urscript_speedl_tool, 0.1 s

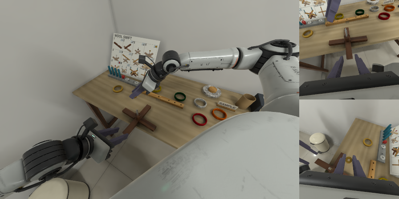R -86 367 384, -63 76 16, 24 0 97, 26. L -132 440 200, 36 74 56, 84 0 -54, 46. Base. Head -32 47. Camera 489, 0 73 68, 100 0 0

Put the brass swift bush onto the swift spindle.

speedl(in_tool([-0.061, -0.165, -0.057, 0.20, 0.02, -0.33]), a=5) # right
rq_move(209) # right
speedl(in_tool([0.000, 0.000, 0.000, 0.00, 0.00, 0.00]), a=5) # left
rq_move(163) # left
set_base([0.000, 0.000, 0.00])
set_head([0.00, 0.00])
